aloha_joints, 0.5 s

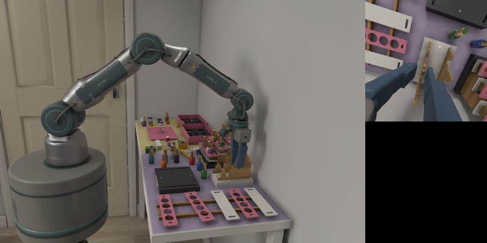R joints 35 45 77 0 58 -12, 570 -373 866, -1 0 -100, 38 93 -1, 22. Torso joints 100. Base. Camera -150 -1065 1305, 54 80 -28, 83 -55 3
[0.603, 0.788, 1.348, -0.007, 1.004, -0.214, 0.25, 0.100, 0.000, 0.000, 0.000]

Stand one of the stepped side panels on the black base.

[0.610, 0.828, 1.362, -0.007, 0.946, -0.221, 0.25, 0.100, 0.000, 0.000, 0.000]
